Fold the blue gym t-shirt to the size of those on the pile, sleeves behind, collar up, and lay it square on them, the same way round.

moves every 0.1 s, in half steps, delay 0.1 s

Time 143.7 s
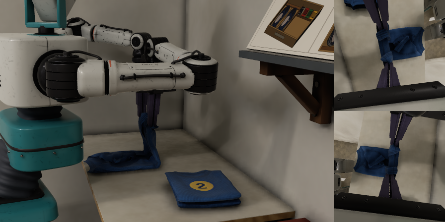C512 R489584578493597525595499530003e521530492 L479584609501600500405501470004e414509646

R471506491 L474506492
R471508491 L474508492
R474510492 L472508493
R475510493 L475510493
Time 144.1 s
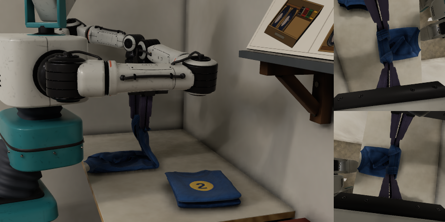C512 R483585576493597525595499530003e520530493 L473585608500600500405500470004e410510648

R475508493 L477510492
R478508494 L477510492
R480510493 L478510494
R481510494 L481512494
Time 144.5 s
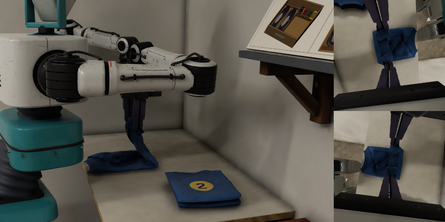C512 R477587575493597525595500530003e520531494 L468587606500600500405500470004e407511649

R482510496 L484510495
R484510495 L485510496
R486510495 L485510496
R493506498
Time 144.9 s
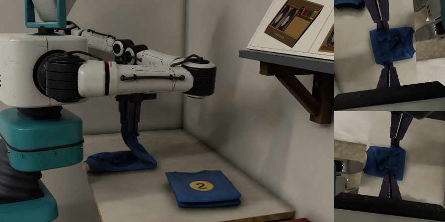C512 R473589574492597525595500531003e520532495 L464590605500600500405500470004e404512650

hold
hold
hold
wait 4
R503500500 L501500502 B499500500
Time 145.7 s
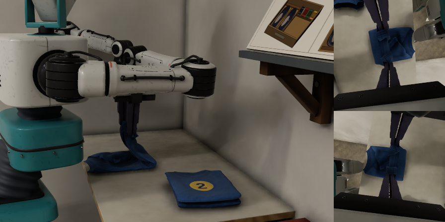C512 R473590574492597525595500531003e520533495 L463590605500600500405500470004e404513650

R504500502 L504500502e500490497 B498500500
R505500504 L505500504e505494496 B497500500
R505500504 L508500504e504500499 B496500500
R508500504 L509500506 B495500500
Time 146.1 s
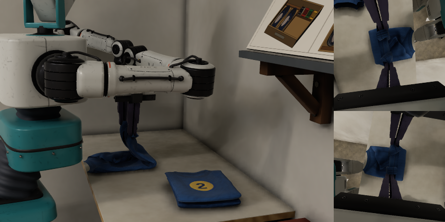C512 R473590574492597525595500531003e519533495 L463590605500600500405500470004e404512649

R511500505 L509500506 B494500500
R512500506502500499500 L512500506 B493500500
R514500509 L513500508 B492500500
R516500508 L514500509 B491500500
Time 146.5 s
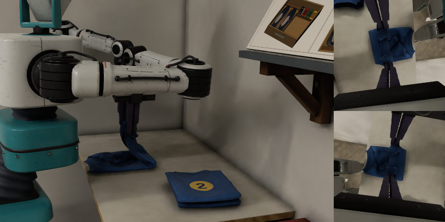C512 R473590574493597525595499531003e517533493 L463590605500600500405500470004e403512648

R516500508 L517500510 B490500500
R518498511 L520500510 B489500500
R519498513 L520500510 B489500500
R521500512 L521498512 B488500500
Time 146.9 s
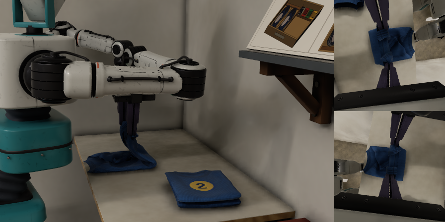C512 R473590574493597525595499531003e513533491 L463590605500600500405500470004e401512645

R521500512 L522498513 B487500500
R522500513 L522500513 B486500500
R522500513 L522500513 B486500500
R525500514 L523500515 B486500500
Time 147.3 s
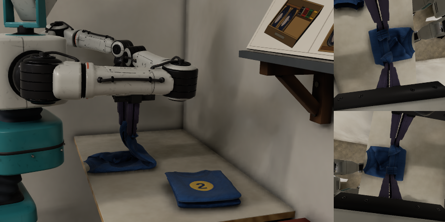C512 R473590574493597525595499531003e508533488 L463590605500600500405500470004e398513642

R526500515 L526500515502498499500 B485500500
R526500515 L526500515e518498491 B484500500
R526500515 L526500515e518498491 B484500500
R528498514 L527500517e517498493 B484500500
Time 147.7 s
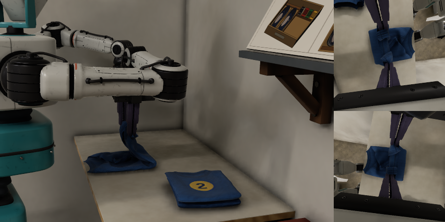C512 R473590574493597525595499531003e502533486 L463590605500600500405500469004e396513637

R529500516 L529500516 B484500500
R529500516 L529500516 B483500500
R529500516 L529500516 B483500500
R529500516 L527500517 B483500500
